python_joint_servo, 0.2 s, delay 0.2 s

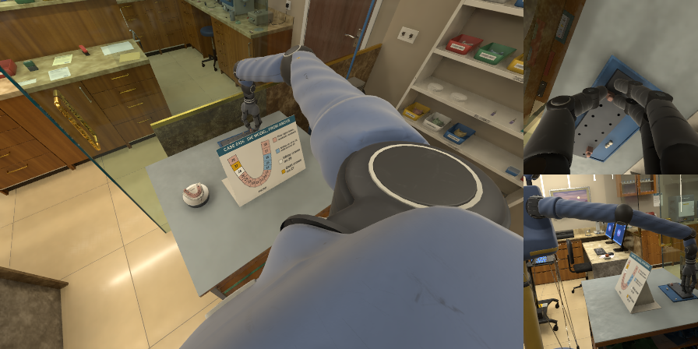R joints 80 45 -113 40 -68 17 -107, 857 -722 922, -5 1 -100, -96 -29 5, 10, tips 0 -17 177, 15 15 178, -15 15 179. Torso joints 924. Base. Head -45 52. Camera 111 -63 1732, 43 -43 -79, -71 -71 0
arm.servo_j([1.403, 0.780, -1.964, 0.697, -1.186, 0.305, -1.870])
arm.gripper.move(0.010)
arm.move_thumb(0.000, -0.017, 0.177)
arm.move_index(0.015, 0.015, 0.178)
arm.move_middle(-0.015, 0.015, 0.179)
torso.move(0.924)
base.move(0.000, 0.000, 0.000)
head.move(-0.787, 0.906)

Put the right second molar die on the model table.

arm.servo_j([1.402, 0.780, -1.964, 0.696, -1.186, 0.306, -1.870])
arm.gripper.move(0.000)
arm.move_thumb(0.000, -0.011, 0.174)
arm.move_index(0.015, 0.012, 0.178)
arm.move_middle(-0.015, 0.011, 0.177)
